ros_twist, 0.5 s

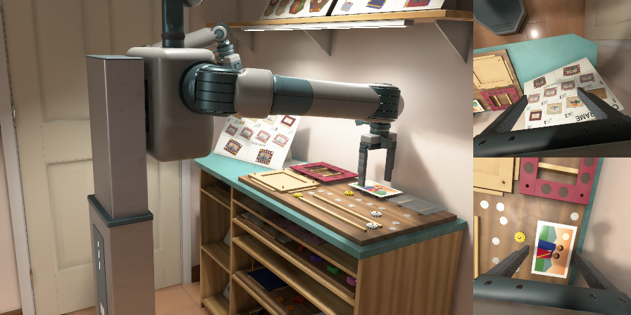R 739 -140 64, 0 0 -100, 100 1 0, 117. L 525 466 313, 30 0 -95, 1 100 0, 128. Base. Camera -429 -1198 524, 48 84 -25, 87 -50 2

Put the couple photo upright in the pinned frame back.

right_twist: {linear: {x: 0.004, y: -0.002, z: -0.034}, angular: {x: 0.00, y: -0.02, z: -0.02}}
right_gripper: {position: 0.117}
left_twist: {linear: {x: 0.000, y: 0.000, z: 0.000}, angular: {x: 0.00, y: 0.00, z: 0.00}}
left_gripper: {position: 0.128}
cmd_vel: {linear: {x: 0.000, y: 0.000}, angular: {z: 0.000}}
